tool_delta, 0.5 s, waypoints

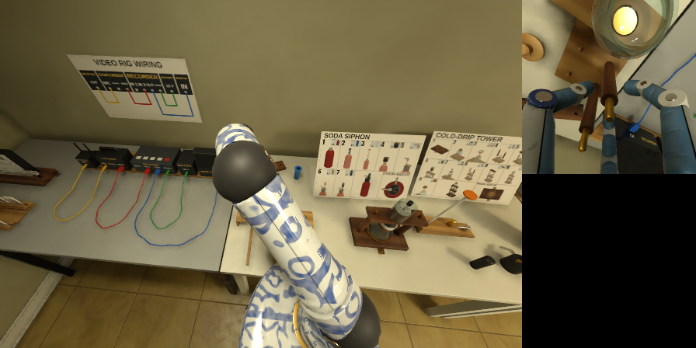R -59 642 475, -1 100 1, -100 -1 6, 42, tips 0 -29 147, 25 14 147, -25 15 147. Base. Camera 1601, 0 77 64, 100 0 0

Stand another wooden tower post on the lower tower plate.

R500500505500500500492t500506500i495498500m505497500 B500500500
